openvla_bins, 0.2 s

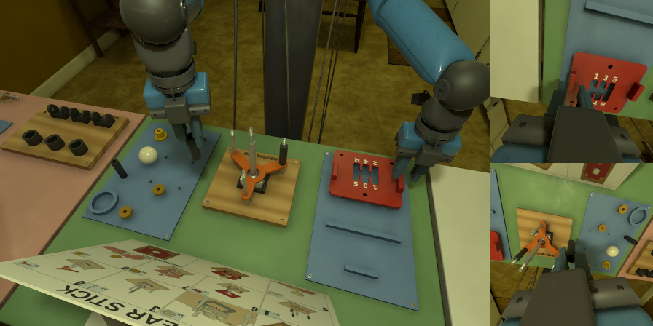R -99 -45 507, 5 63 77, -100 9 -1, 16. L 353 21 599, 6 63 77, -96 -18 22, 26. Base. Camera 558, -6 -63 -77

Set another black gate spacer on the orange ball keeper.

161 132 116 127 123 124 24 128 128 128 128 128 128 72 128 128 128
